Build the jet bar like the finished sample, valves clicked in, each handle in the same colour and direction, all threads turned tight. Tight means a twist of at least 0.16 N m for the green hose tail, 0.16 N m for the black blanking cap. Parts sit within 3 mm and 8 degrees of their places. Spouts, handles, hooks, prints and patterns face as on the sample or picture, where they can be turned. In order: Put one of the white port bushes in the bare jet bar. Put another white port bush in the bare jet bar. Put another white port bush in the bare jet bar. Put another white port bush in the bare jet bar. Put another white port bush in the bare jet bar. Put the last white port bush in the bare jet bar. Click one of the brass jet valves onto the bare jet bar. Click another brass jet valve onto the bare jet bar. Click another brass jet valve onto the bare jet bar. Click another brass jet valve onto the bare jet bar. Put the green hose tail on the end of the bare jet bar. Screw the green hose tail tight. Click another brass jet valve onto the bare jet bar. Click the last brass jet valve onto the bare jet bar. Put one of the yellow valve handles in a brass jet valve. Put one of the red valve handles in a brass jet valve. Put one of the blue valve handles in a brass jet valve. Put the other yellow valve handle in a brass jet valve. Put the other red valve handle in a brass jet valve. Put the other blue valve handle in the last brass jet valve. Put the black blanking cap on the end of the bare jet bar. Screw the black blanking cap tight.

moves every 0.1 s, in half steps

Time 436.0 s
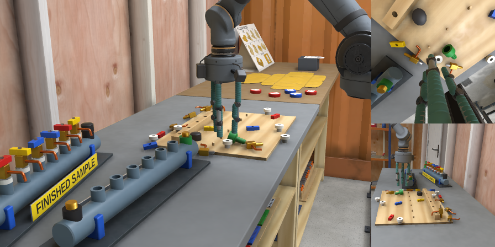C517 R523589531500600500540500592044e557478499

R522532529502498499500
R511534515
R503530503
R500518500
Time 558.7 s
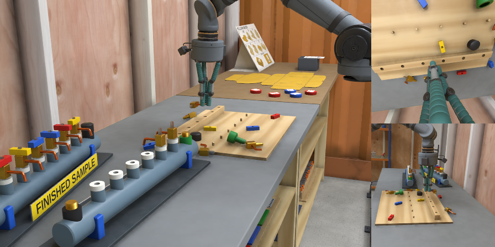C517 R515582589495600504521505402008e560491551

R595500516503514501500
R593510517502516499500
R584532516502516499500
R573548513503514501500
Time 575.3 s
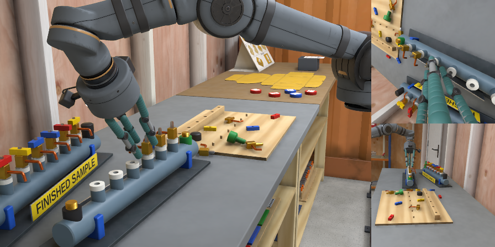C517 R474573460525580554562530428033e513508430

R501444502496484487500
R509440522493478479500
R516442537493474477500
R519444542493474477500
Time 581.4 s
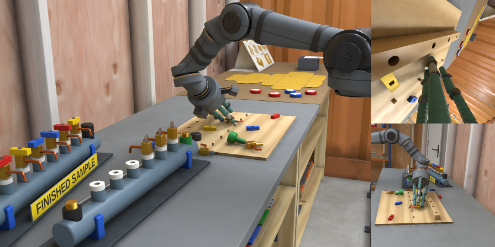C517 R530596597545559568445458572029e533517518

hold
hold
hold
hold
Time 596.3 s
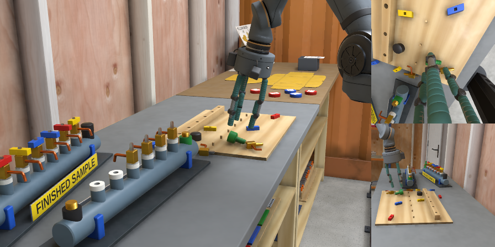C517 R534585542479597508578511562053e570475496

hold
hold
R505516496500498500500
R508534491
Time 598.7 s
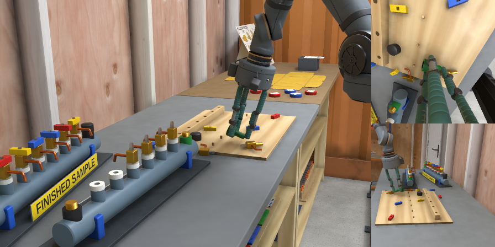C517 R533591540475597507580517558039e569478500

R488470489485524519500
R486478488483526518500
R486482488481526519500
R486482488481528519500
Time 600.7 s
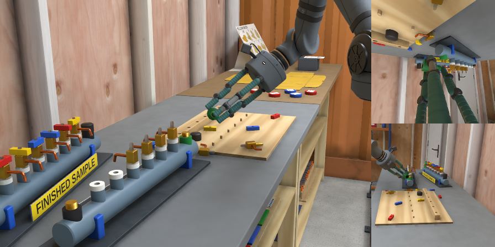C517 R516574525421557480556556439039e583481509

R482490483468514512500
R483492484468514512500
R482494483468514512500
R482494483466512511500
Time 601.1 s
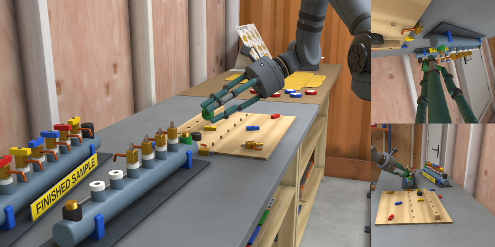C517 R513572521414544476544543421039e583486513

R484492482466510511500
R484492482466510511500
R482494483466510511500
R482494483466508511500
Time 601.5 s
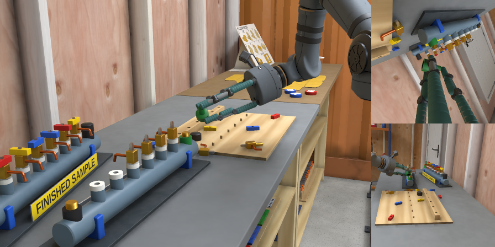C517 R509571517409530473535523409039e582492518

R483494484465508509500
R485494484465506509500
R485496484465504509500
R485498484463504509500
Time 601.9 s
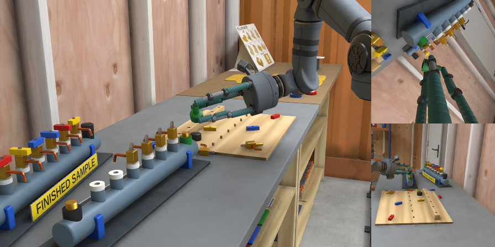C517 R505570513406516470530499405039e579499522

R485498484463504509500
R485498486465502509500
R485498486465500509500
R487502485463500509500
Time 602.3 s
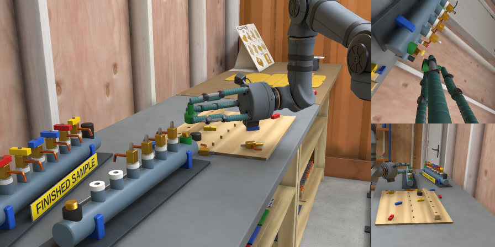C517 R502569510405502469530475408039e576509525

R488506487463500509500
R490512488465498509500
R491516492467496508500
R494514495473496506500
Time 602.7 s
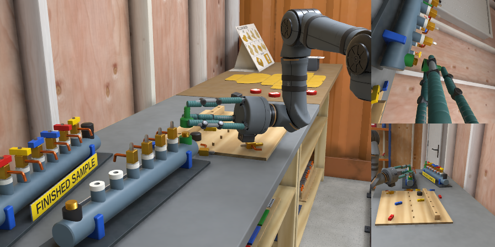C517 R500572508406487468534454418039e572521527

R497510497482498503500
R499506498492500502500
hold
R500500500500500500500
hold
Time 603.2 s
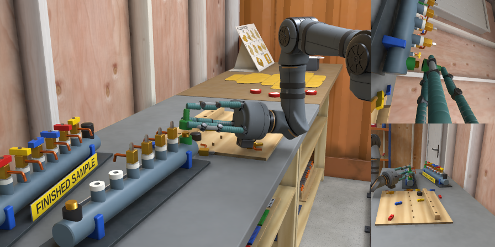C517 R500573508407484468535449421039e571526527

hold
R497494499505500494500
R497492497507500489500
R497496497509500489500
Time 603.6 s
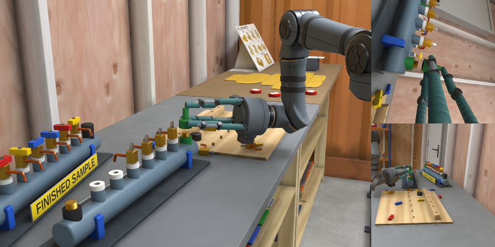C517 R499572507406490468533451419039e571522527

R497504499510500491500
R497506499
R497504499501500497500
hold
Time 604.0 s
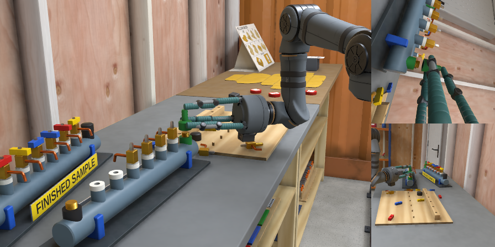C517 R499573507406494468531452418039e571519526

hold
hold
R498504501499500498500
R496510501
R496514501
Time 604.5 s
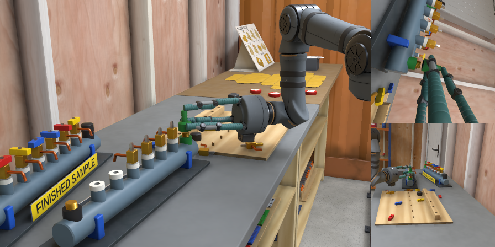C517 R498574507406495468531452418039e571519526

R498516501
R500516500
R500518500
R500520500
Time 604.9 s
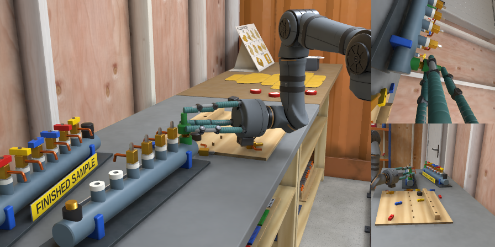C517 R498575507406493468531452418039e570522527

hold
hold
R499512498
R499504498
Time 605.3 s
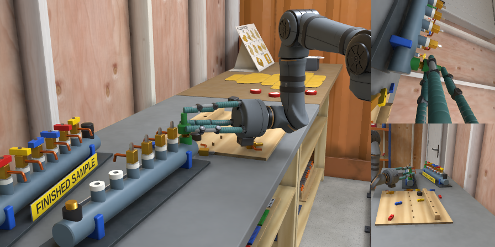C517 R498575507405494468531452418039e570522527

R500496500
R500492500
R500490500
hold
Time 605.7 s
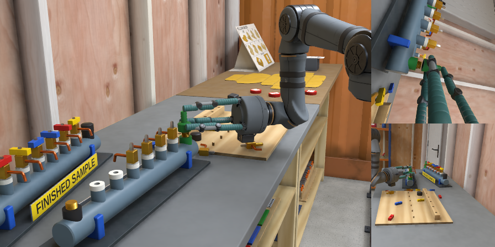C517 R498574507405495468530452418039e571519526

hold
hold
R500502500499500503500
R500506500497500505500
R498510501497500505500
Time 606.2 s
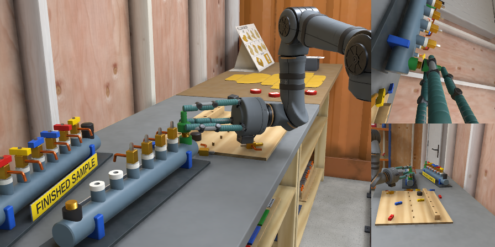C517 R498575507406493468531452418039e570521526

R498512501
R499514498
R499518498
hold
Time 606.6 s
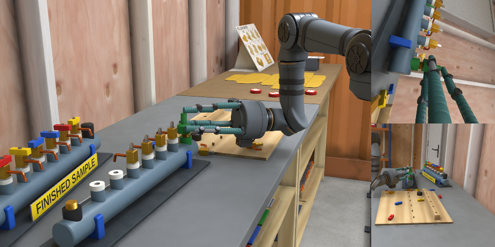C517 R498575507406490468532452419039e570524527

hold
R499510498
R499502498
R499496498
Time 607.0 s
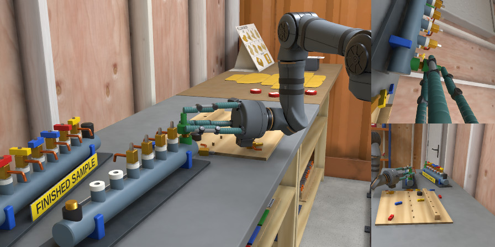C517 R498575507406491468532452419039e570523527

R499490498
hold
hold
hold
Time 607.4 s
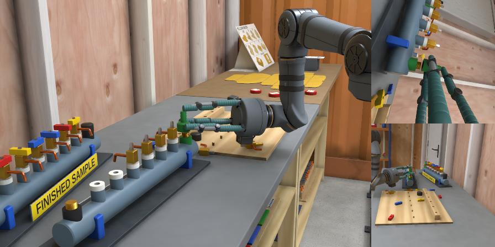C517 R498574507406492468532451419039e570521526

R503488503510500497500
R507476508520502496500
R510478513528500495500
R514488519534500496500
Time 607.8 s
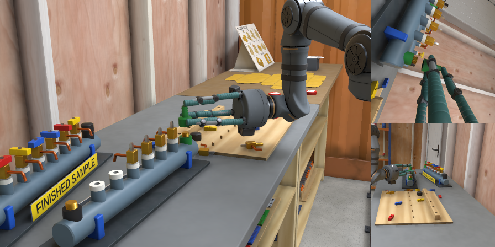C517 R499570509405499468530462413039e572513525

R515492521537498497500
R514492519537498497500
R514492519537498497500
R515492521537498497500
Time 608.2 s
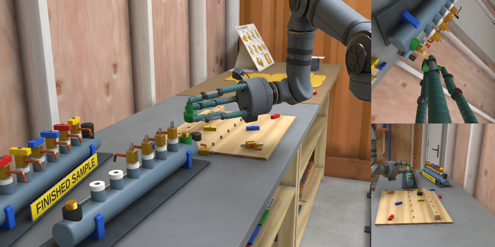C517 R502569513406510468531487406039e577504523

R515492522534496496500
R515494521534494496500
R515496521537492497500
R515498521537492497500
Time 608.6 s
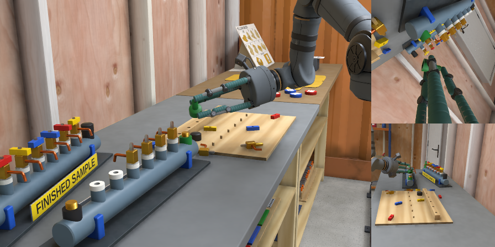C517 R505567517408522468535513407039e580497520

R515500521534492496500
R515500521534492496500
R515500521536490495500
R514502519534490496500
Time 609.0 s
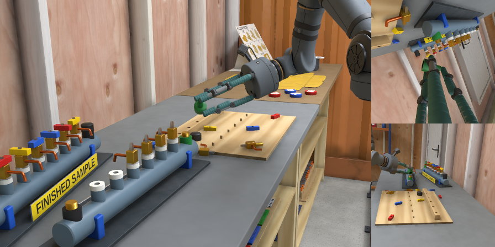C517 R509567522411533470542536417039e582491517

R514504519534488496500
R515506521534488496500
R515506521534486496500
R515508521534486496500
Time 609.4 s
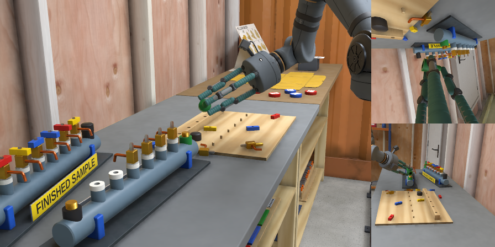C517 R512568527415544471550555433039e583488515

R515508521532484494500
R516508518532484494500
R516510518532484494500
R515510521532482494500
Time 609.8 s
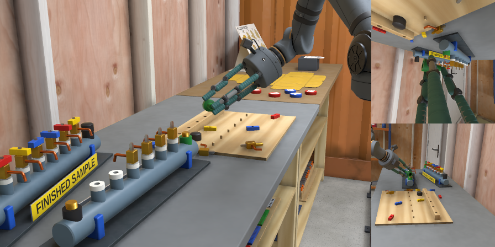C517 R516570531420554473560567455039e583486513

R515510521532480494500
R514512519528482495500
R510508512518490497500
hold
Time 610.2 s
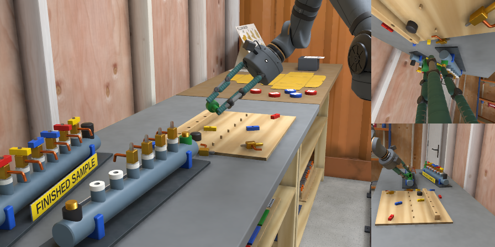C517 R519573535425561475566571477039e583485513

hold
hold
R507506508512490498500
R514510517525482494500
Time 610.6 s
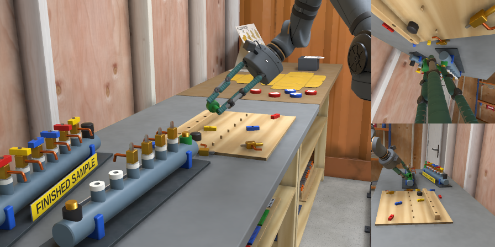C517 R519573535426563475567572482039e583485513

R515512521529478493500
R515512521527478494500
R517514520527478494500
R517512520527476494500e503500501
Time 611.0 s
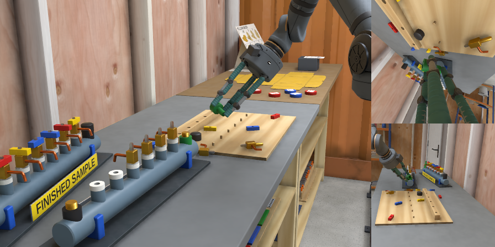C517 R523576540434571478572569509039e583485512

R514512519527476492500e503500501
R514514519527476492500
R514514519525474492500
R514514519525474492500
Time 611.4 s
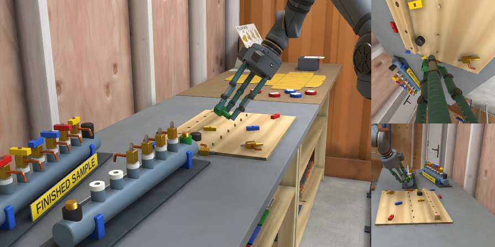C517 R526579544442579481571561536039e583485513

R515514521524474490500
R514514519522472491500
R514516517522472491500
R514516519522472491500
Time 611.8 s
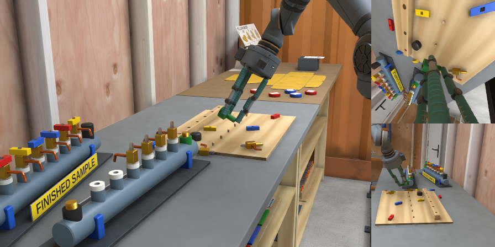C517 R529582548451586484564547561039e581486513

R514514519520472490500
R514516517520470490500
R514518517518470490500
R514518517518470490500
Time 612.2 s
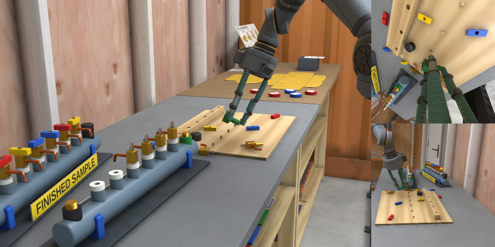C517 R532586552461591487551533580039e579488514

R514518517518470490500
R514516517517468488500
R514516517515468489500
R514516517513470490500
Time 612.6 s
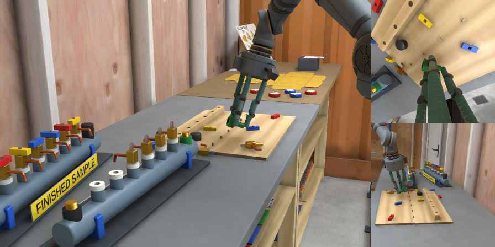C517 R535590556471595491531518593039e576491515

R512514513512478490500
R507508508508486493500
R503504503503492497500
hold
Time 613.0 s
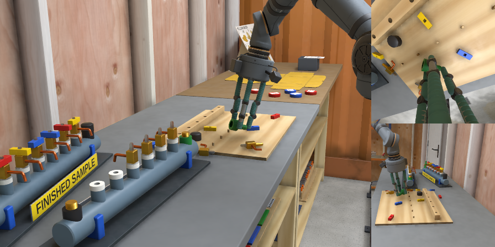C517 R537592558477597493520511597039e575492515

R501500502
R501500502500500500500
R500500500
hold
hold
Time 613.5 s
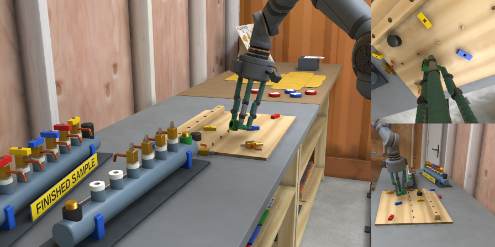C517 R537592558477597493520512597039e575492516

hold
R500510500
R499518503500498500500
R499522503
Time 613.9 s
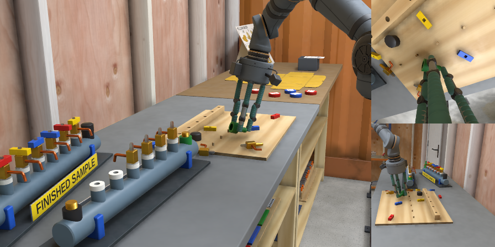C517 R537594559477597493519512598039e574493516

R499518503
R500510500
hold
hold
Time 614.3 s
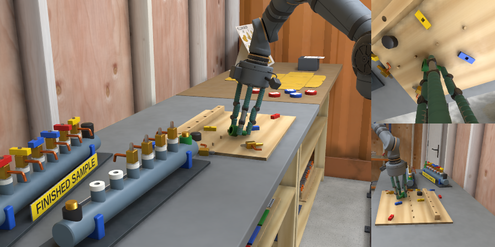C517 R537596559477597493519512598039e574495517

R500500500500500500513
hold
hold
hold
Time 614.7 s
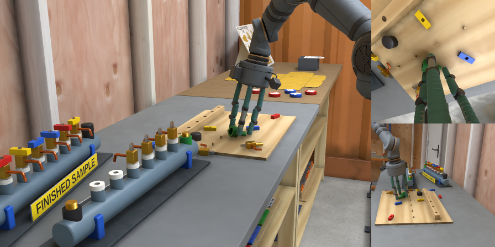C517 R537596559477597493519512598052e574495517

hold
hold
hold
hold
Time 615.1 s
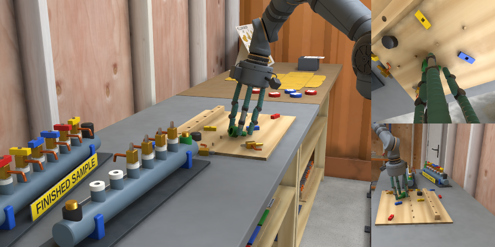C517 R537596559477597493519512598052e574495517

hold
R504486501497506503500
R507472502492512509506
R510474505488520514500
